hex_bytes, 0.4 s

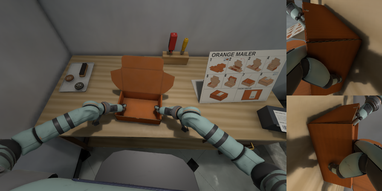R 109 618 318, 4 77 63, -99 -4 12, 11, tips 15 46 100, 18 69 106, 4 69 105. L -141 631 340, 2 78 63, -100 1 1, 3, tips 9 -32 104, 18 -47 104, 3 -49 104. Base. Head 5 52. Camera 654, -1 83 55, 100 1 0

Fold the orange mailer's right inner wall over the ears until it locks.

7FF84D801800800800FFF7F47E481680783580A7FA82C80D8007FB7FD800800800FFF800800800800800800800800800800800800800800
